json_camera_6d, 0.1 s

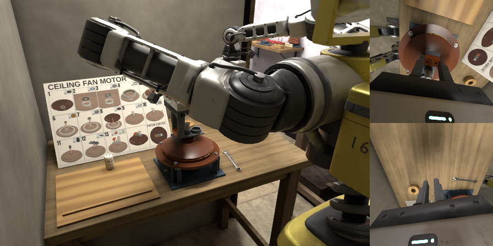R 176 -132 1086, 1 90 43, 56 35 -75, 14. L -22 27 873, 1 90 43, -42 -38 82, 33. Base. Camera 542, -1 -91 -42
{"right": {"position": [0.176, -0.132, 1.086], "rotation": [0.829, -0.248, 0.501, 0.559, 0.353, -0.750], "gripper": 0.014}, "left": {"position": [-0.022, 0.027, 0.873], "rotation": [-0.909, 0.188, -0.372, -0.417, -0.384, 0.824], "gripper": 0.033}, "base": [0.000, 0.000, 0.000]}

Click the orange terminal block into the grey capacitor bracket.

{"right": {"position": [0.176, -0.132, 1.086], "rotation": [0.829, -0.248, 0.501, 0.559, 0.353, -0.750], "gripper": 0.014}, "left": {"position": [-0.022, 0.027, 0.873], "rotation": [-0.908, 0.187, -0.374, -0.418, -0.384, 0.823], "gripper": 0.048}, "base": [0.000, 0.000, 0.000]}
